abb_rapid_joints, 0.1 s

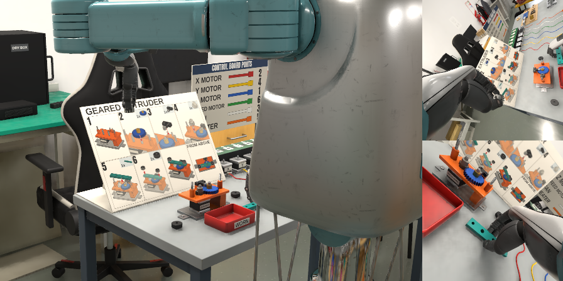R joints 21 43 -60 97 4 -52 67, 414 -236 15, 0 0 -100, 100 -2 0, 17, tips 15 31 124, 21 63 125, 4 64 125. L joints 89 36 -90 88 82 -51 10, 547 106 317, 0 0 -100, -71 71 0, 8, tips 16 -32 125, 21 -56 126, 4 -53 125. Torso joints 484. Base. Camera -515 912 581, 67 -69 -26, -71 -70 2
T_ROB_R: MoveAbsJ [20.9,43.1,-59.6,96.8,4.4,-51.7,66.5], vmax, fine, tool0;
T_ROB_R: g_MoveTo 17.2;
T_ROB_R: Set_thumb [14.8,31.1,124.0];
T_ROB_R: Set_index [21.0,62.9,125.1];
T_ROB_R: Set_middle [4.4,63.8,125.0];
T_ROB_L: MoveAbsJ [89.0,35.9,-90.3,88.3,82.1,-51.3,9.7], vmax, fine, tool0;
T_ROB_L: g_MoveTo 8.0;
T_ROB_L: Set_thumb [15.5,-31.7,124.8];
T_ROB_L: Set_index [20.7,-56.1,126.3];
T_ROB_L: Set_middle [4.2,-53.2,124.9];
Set_torso [483.7];
Set_base [0.0,0.0,0.0];

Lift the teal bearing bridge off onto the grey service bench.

T_ROB_R: MoveAbsJ [20.9,43.0,-59.6,96.6,4.3,-51.7,66.6], vmax, fine, tool0;
T_ROB_R: g_MoveTo 15.8;
T_ROB_R: Set_index [21.0,63.5,125.6];
T_ROB_L: MoveAbsJ [89.0,35.9,-90.3,88.2,82.1,-51.3,9.6], vmax, fine, tool0;
T_ROB_L: g_MoveTo 0.0;
T_ROB_L: Set_thumb [18.0,-43.4,121.5];
T_ROB_L: Set_index [20.2,-46.2,123.0];
T_ROB_L: Set_middle [4.1,-51.8,123.9];
Set_base [0.1,0.0,0.0];
